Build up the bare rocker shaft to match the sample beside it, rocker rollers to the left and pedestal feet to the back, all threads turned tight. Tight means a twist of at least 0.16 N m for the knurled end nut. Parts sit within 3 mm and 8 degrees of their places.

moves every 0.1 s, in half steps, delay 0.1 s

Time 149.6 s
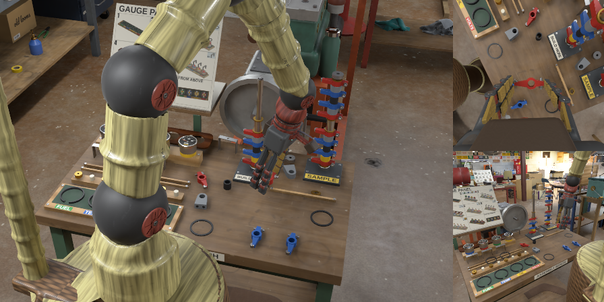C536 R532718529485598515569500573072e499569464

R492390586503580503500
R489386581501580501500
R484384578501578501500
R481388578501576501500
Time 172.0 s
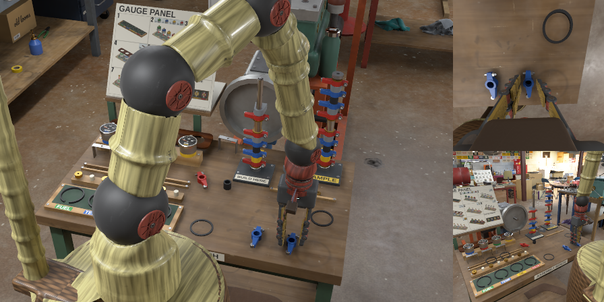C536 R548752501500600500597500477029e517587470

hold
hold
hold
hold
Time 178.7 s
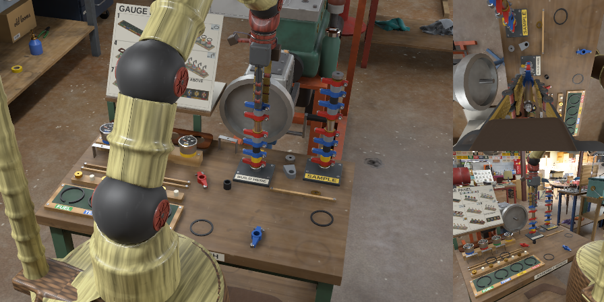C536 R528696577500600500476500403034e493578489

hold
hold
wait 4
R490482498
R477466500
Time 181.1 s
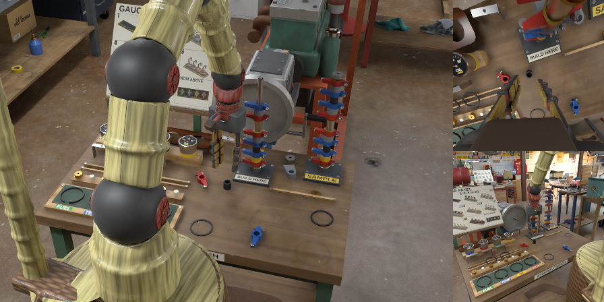C536 R506738556499600500587500452041e488586493

R504516501
hold
hold
hold
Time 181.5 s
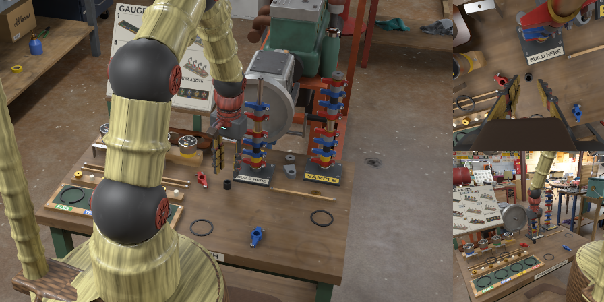C536 R506741557500600500588500452041e488588494

R501508496500500500497
R501520496
R501532496
R501536499
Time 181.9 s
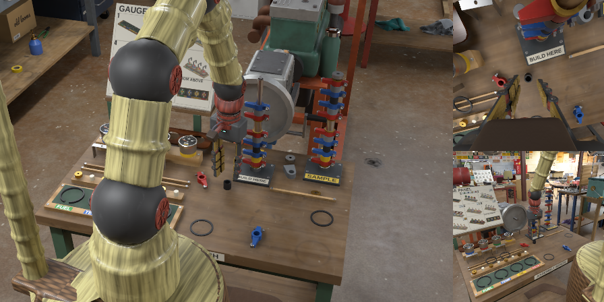C536 R507745556500600500588500452039e489591496

R500534497
R500524497
R501510499
R500504497
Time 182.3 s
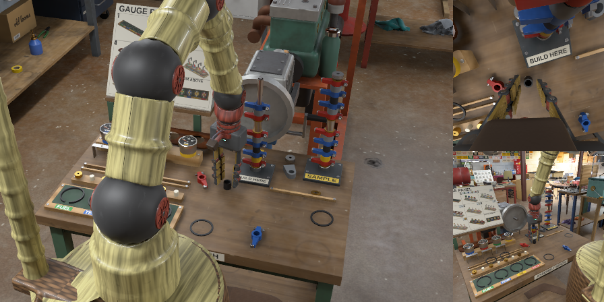C536 R507751556500600500588500452038e490595499

hold
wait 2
R501498496500500500474
R501500496
hold
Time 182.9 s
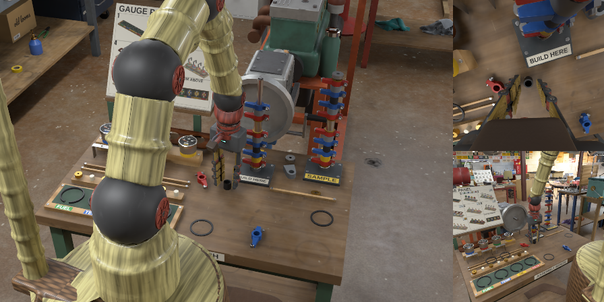C536 R506752556500600500588500452038e490595499

R501500499
hold
hold
hold
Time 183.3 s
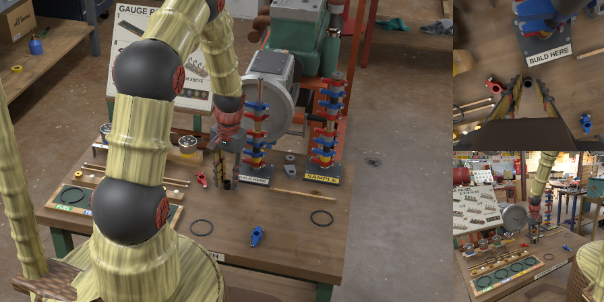C536 R507752556500600500588500452023e490595499

hold
hold
hold
R501476499
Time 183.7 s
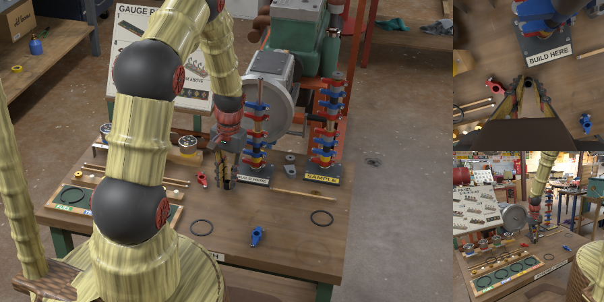C536 R507752556500600500588500452021e490595499

R503452497
R510420496500506500500
R517400495500516500500
R524380496500532500500
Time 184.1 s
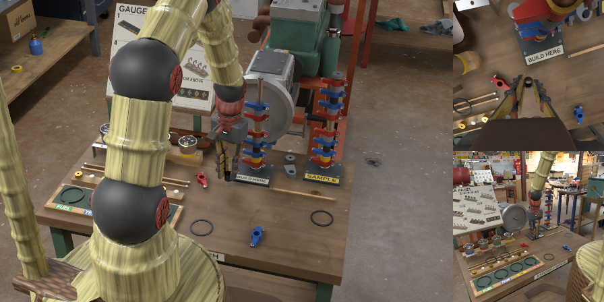C536 R508738556500600501585500448021e488586492

R528370495499548501500
R530364493499564501500
R528366495499574501500
R525366500499578501500
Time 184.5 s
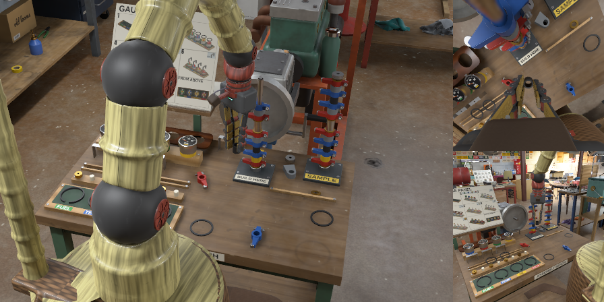C536 R514712555500600501557501418021e487573479

R524366510499578501500
R522366520497576500500
R525370526497574500500
R531378540500566500500
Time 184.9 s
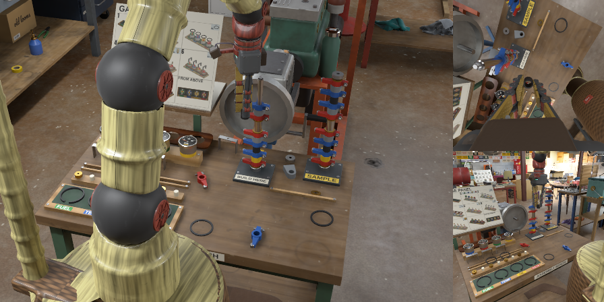C536 R518685559500600500506500400021e485566472

R533390551500554500500
R535420561500536500500
R535452564500522500500
R528480554
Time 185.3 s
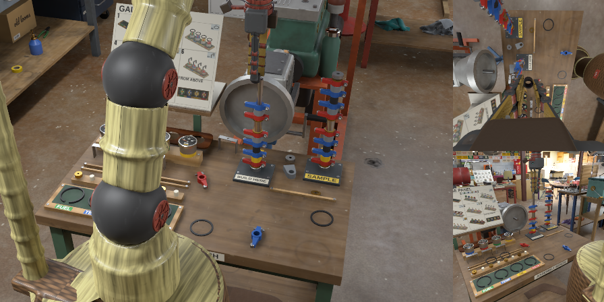C536 R525668571500600500478500402021e488567477

R519492540
R508496517
R503496503
hold
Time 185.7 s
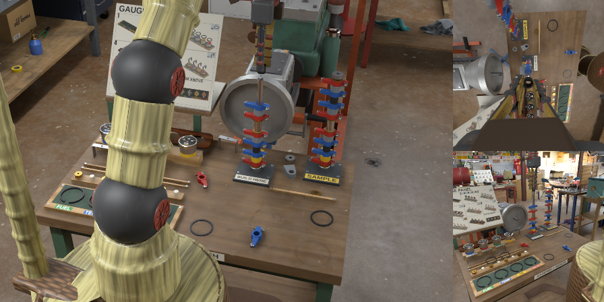C536 R527667577500600500477500403021e490570481

hold
R501498499500502500500
hold
R501500499
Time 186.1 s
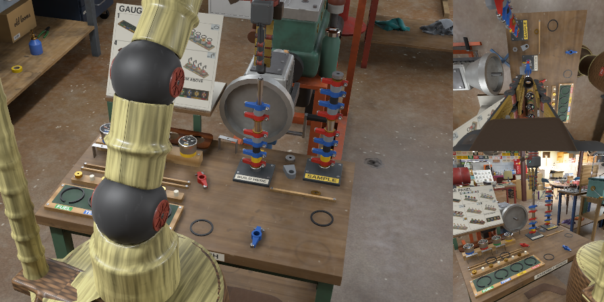C536 R527668577500600500476500403021e490570481

R501508499
R501514499
R501516499
R500518497
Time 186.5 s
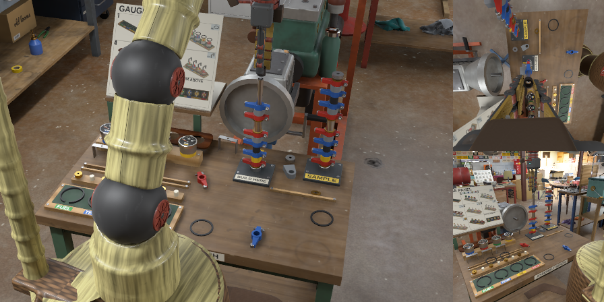C536 R528670577500600500476500403021e490571482

R500520497
R500530497
R500548497
R503564497
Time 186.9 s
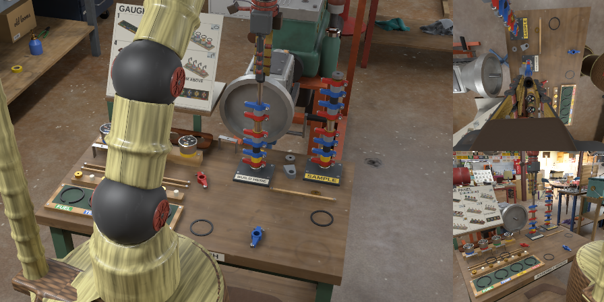C536 R527678577500600500476500403021e491573484

R503568497
R503558497
R501542499
R501522499
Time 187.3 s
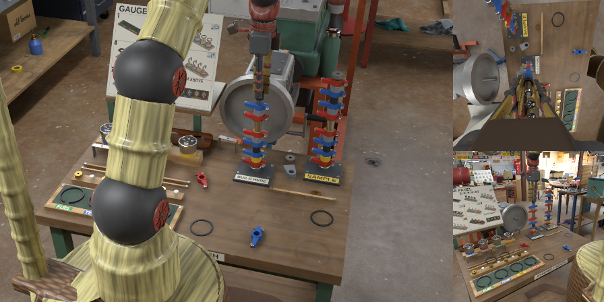C536 R527690577500600499476499403021e492577488

R500508497
hold
hold
hold
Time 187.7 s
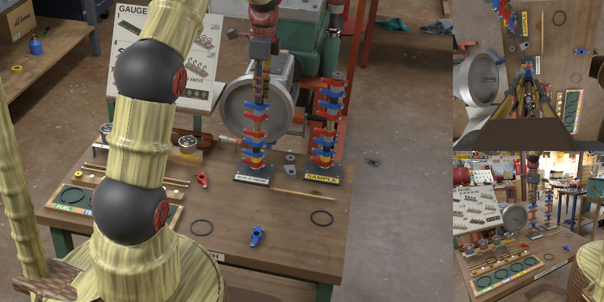C536 R527692577500600500476500403021e492577488

R501496499500500500521
hold
hold
hold
R501496496
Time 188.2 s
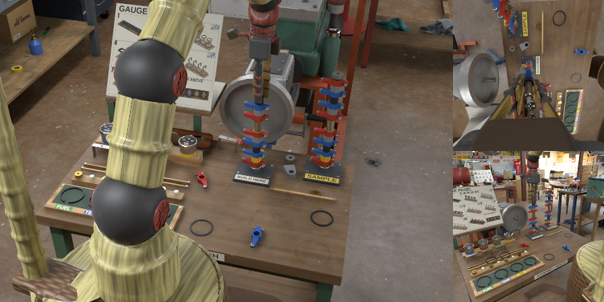C536 R527692577500600500476500403030e492577488

hold
hold
hold
R506488494
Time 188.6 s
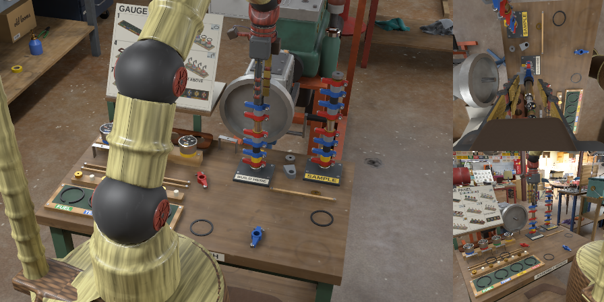C536 R527692577500600500476500403042e492577488

R517474492
R528462483
R534460472
R534476449501494501500
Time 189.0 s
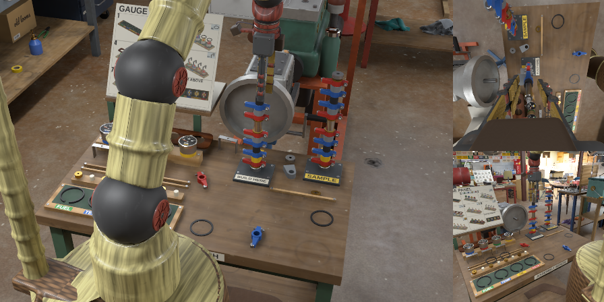C536 R531687575500600500476500403042e493575485

R532506421500488500500
R525536397500472500500
R517554388500452500500
R508568391500432500500
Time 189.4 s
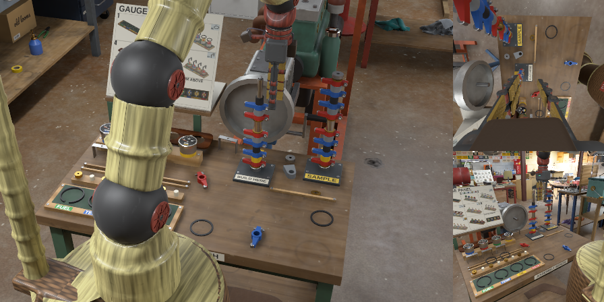C536 R537690559500600500490500400042e494570474

R498580404499418499500
R490588412499412499500
R482590419499410499500
R480588419499410499500
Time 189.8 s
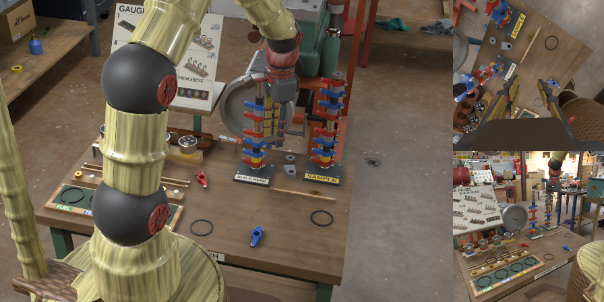C536 R536707539500600501546501411042e495570470

R477586416499410499500
R475582412499416499500
R475580409500426500500
R475574415500444500500
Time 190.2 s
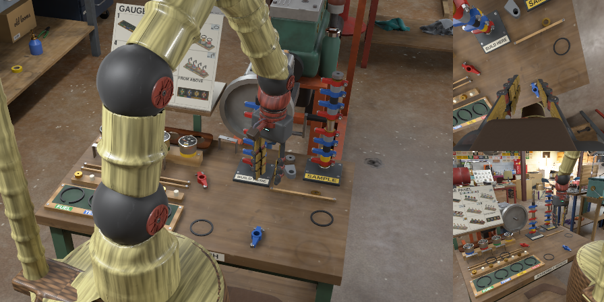C536 R531726522500600500589500455042e497573468

R478564426500464500500
R482548442500480500500
R486534457
R492520472
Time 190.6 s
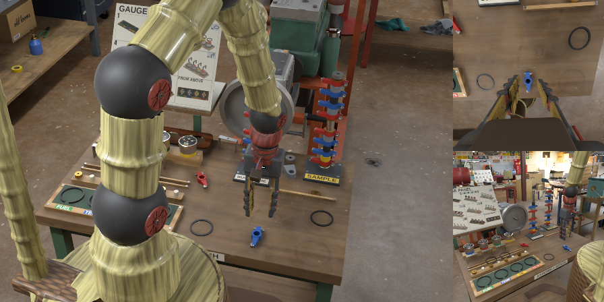C536 R527739508499600500597501477042e500576468

R496508487499500499500
hold
hold
hold
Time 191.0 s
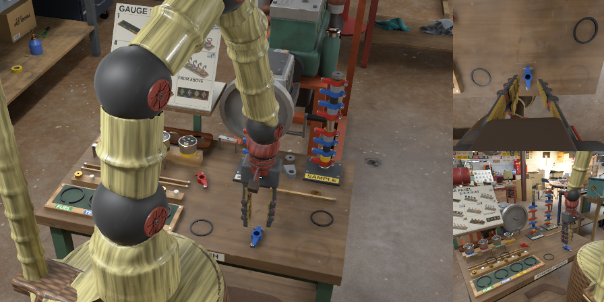C536 R527741506500600500597500477042e500577469

hold
R499514499
R499530499
R497542500
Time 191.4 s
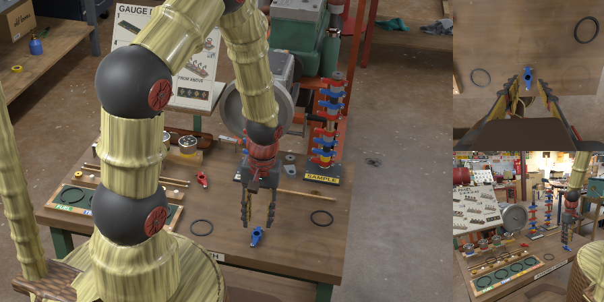C536 R526744506500600499597500477042e501579471

R500542503
R500530500
R500516497
R500504497503502500500
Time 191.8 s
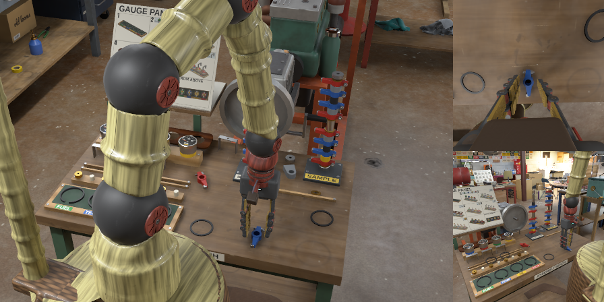C536 R526751506500600499597500477042e504584475

hold
hold
hold
hold
hold
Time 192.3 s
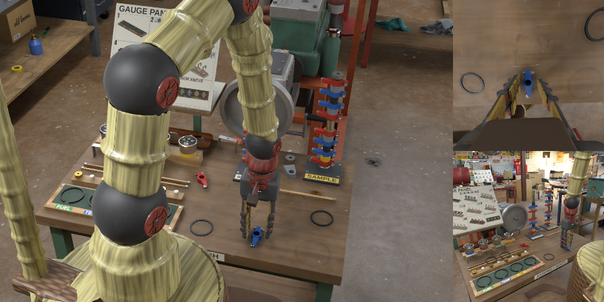C536 R526751506500600500597500476042e504584474

R497498500
hold
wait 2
R500498497500500500473
R500500497
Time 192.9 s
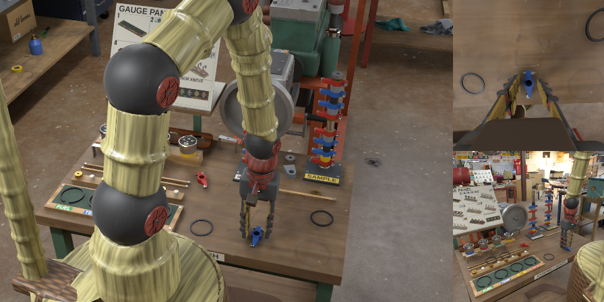C536 R526752506500600500597500476042e504584475

hold
R500500500
hold
hold
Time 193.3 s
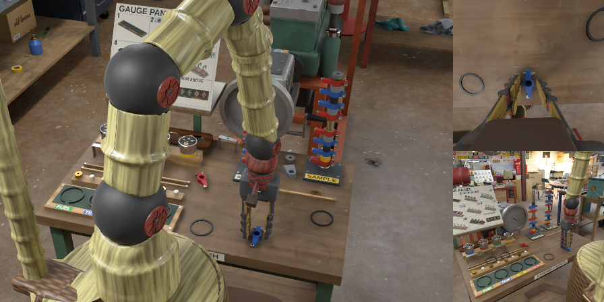C536 R526752506500600500597500476032e505585475

hold
hold
hold
hold
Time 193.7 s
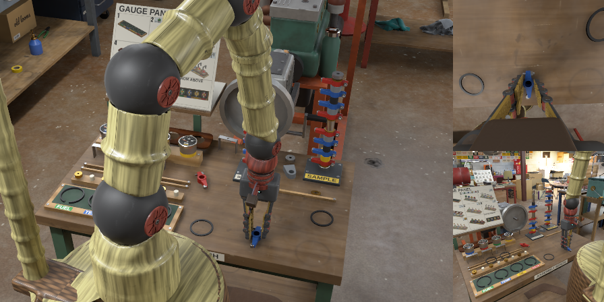C536 R526752506500600500597500476025e505585475

R500478500
R499454507
R495428527500506500500
R492412549500514500500
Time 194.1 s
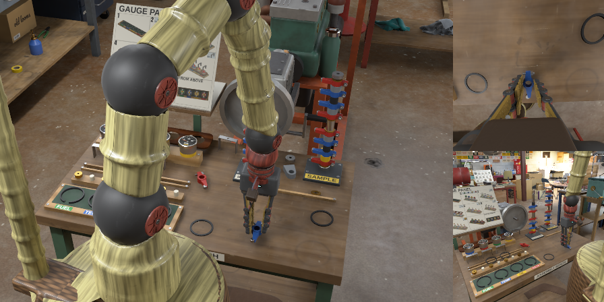C536 R526742510500600500596500474025e501580472

R492398572500530500500
R491394585499546501500
R491392588499562501500
R493392588501572501500
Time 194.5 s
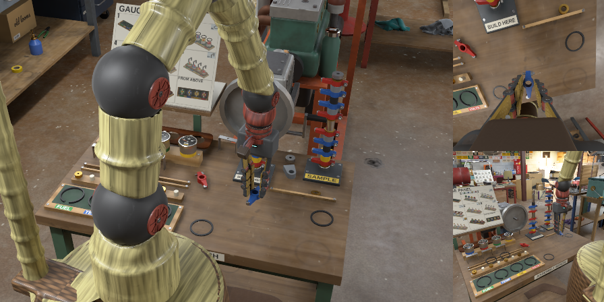C536 R524724525500600499585499447025e493571469

R498392583501578501500
R499392582501580501500
R503392581501580501500
R505390579501580501500
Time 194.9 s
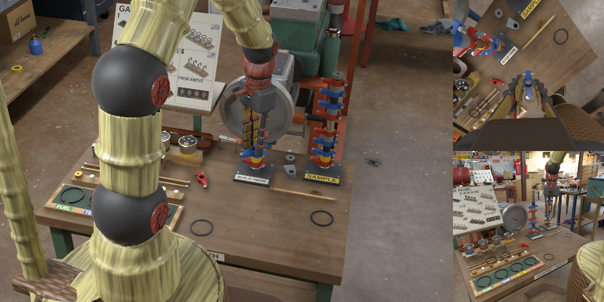C536 R524702542500600500544500410025e488566468

R506388575501580501500
R506386572500576500500
R508388574500564500500
R508398576501548501500
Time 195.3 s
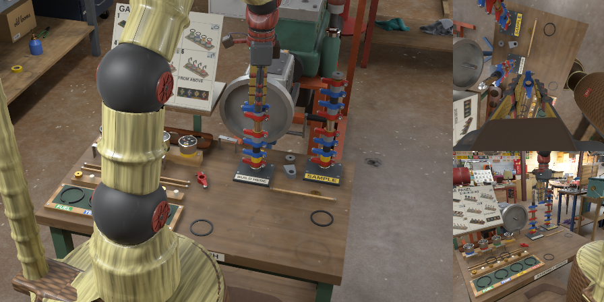C536 R525679558500600499492499400025e487565471

R509426578503532500500
R511454574501518499500
R508478559500508500500
R505490542
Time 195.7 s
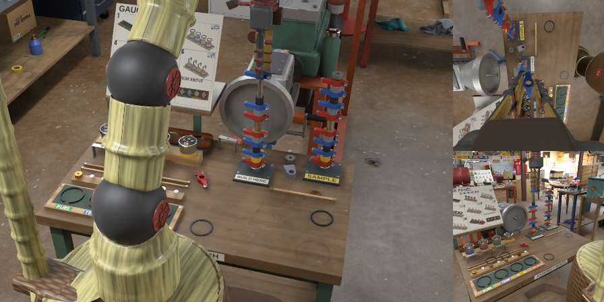C536 R527668574500600499476499403025e489569480

R504496518
R501496501
hold
hold
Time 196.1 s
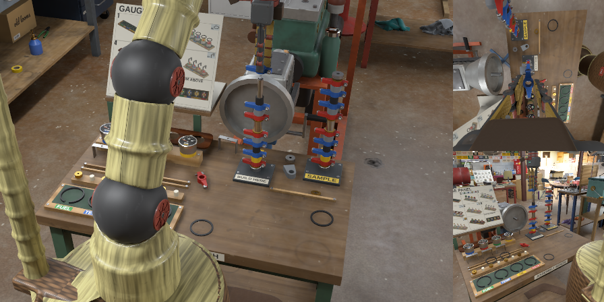C536 R527668577500600500476500403025e490570481

hold
hold
R503498497
R504498496
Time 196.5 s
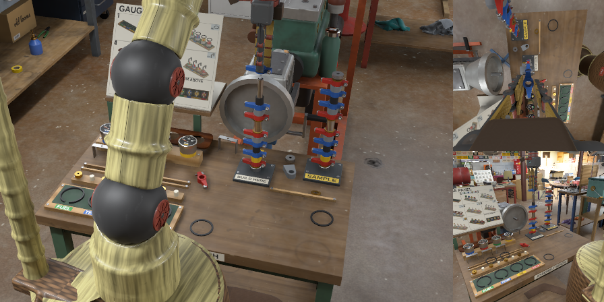C536 R527668577500600500476500403025e490570482

hold
hold
hold
R500504497
R500510497
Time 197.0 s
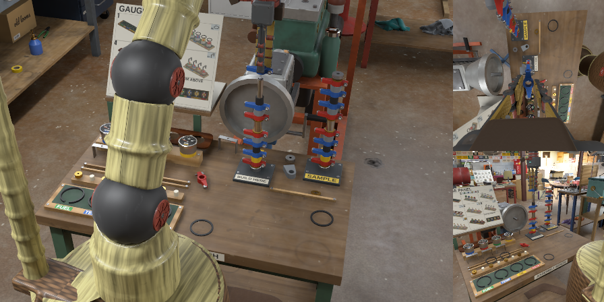C536 R528668577500600500476500403025e490571482

R500516497
R501514499
R500514497
R501514496
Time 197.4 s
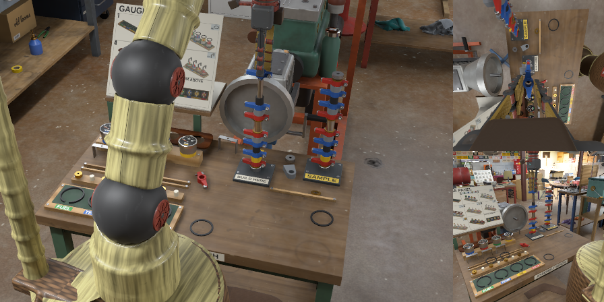C536 R528672577500600500476500403025e490572483

R501524496
R501536496
R500548497
R501550499
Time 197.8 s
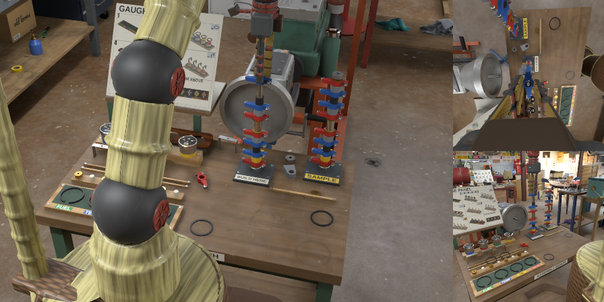C536 R528678577500600500476500403025e491574484

R500540497
R501526496
R501510496
hold
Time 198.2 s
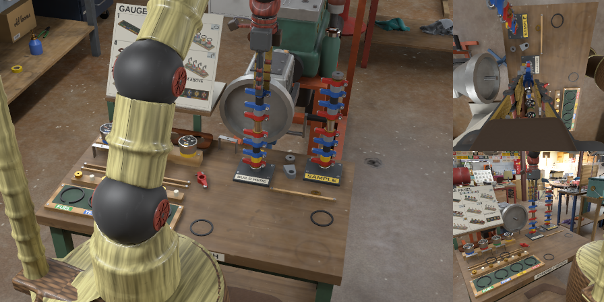C536 R528687577500600500476500403025e492575486

hold
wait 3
R500494494
hold
hold
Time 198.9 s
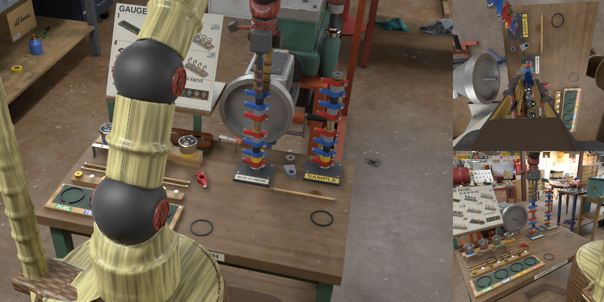C536 R528687577500600500476500403025e492575486

hold
R501498496500500500516
hold
hold
hold
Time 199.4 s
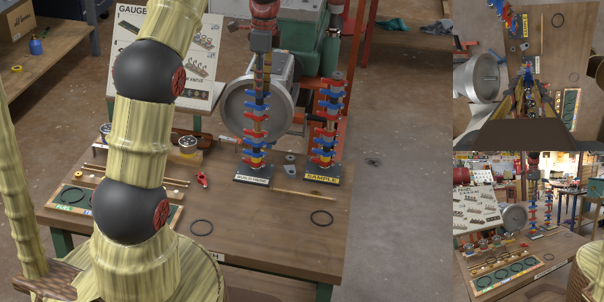C536 R528687577500600500476500403028e492575486

R501496499
hold
hold
hold
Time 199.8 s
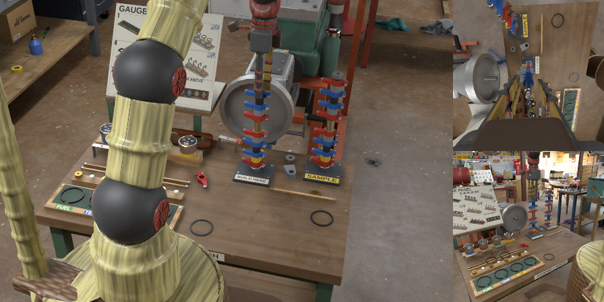C536 R528687577500600500476500403041e492575486

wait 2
R510480493
R521462490
R533448490
R540454489500496500500
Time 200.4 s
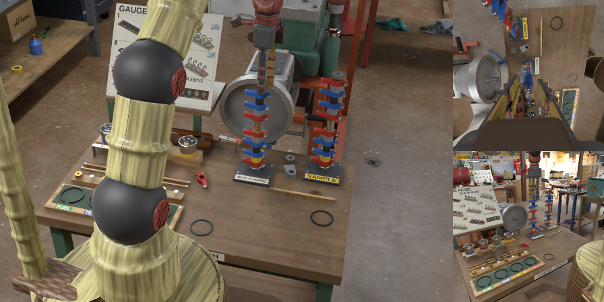C536 R531681576500600500477500403041e493574484

R561490482500484500500
R579536473500468500500
R582566467500442500500
R570572468500420500500
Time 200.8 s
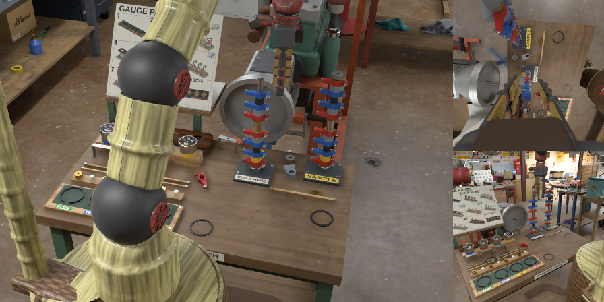C536 R546685571500600500499500400041e500577484

R544576468500408500500
R522580471500404497500
R504584476500400497500
R496586482500398497500
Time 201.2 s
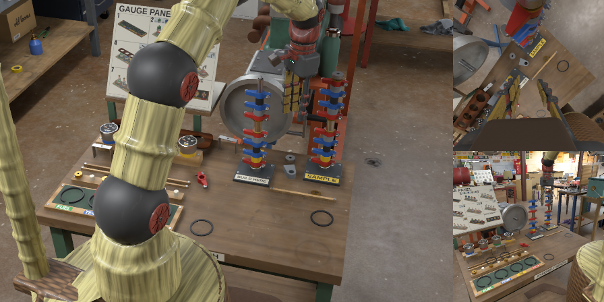C536 R552702566500600500562500422041e505582486

R494590489500398500500
R493592496500400500500
R497594508501404499500
R500596517501414499500
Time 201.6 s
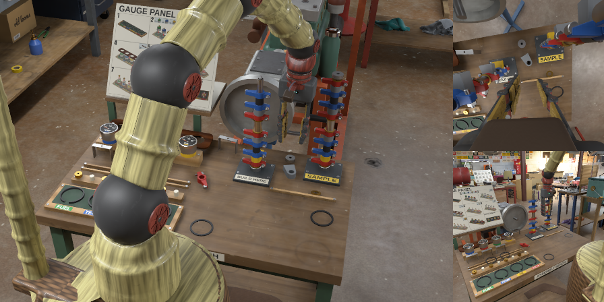C536 R551722565500600500598500482041e508590492

R507588524501436499500
R512574530501458499500
R515550527501478499500
R511532520
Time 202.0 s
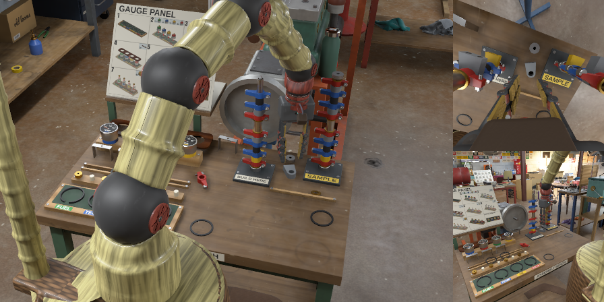C536 R553739571500600499599500516041e512603500

R507512510
R501502501
hold
hold
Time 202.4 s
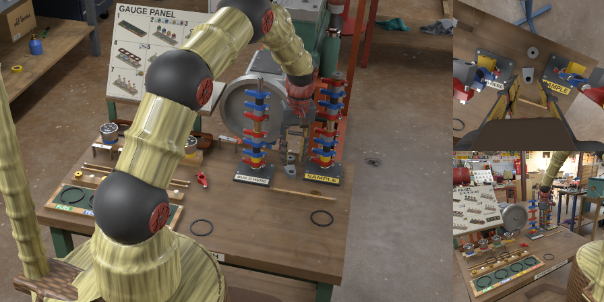C536 R554741573500600500599500516041e513605501

hold
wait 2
R497496500
hold
hold
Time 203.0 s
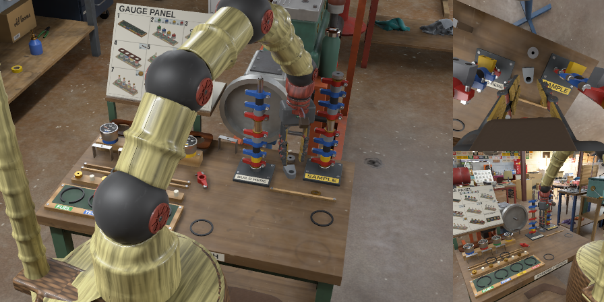C536 R554741573500600500599500516041e512605501

hold
R500514497
R499532499
R499546499
R500542500
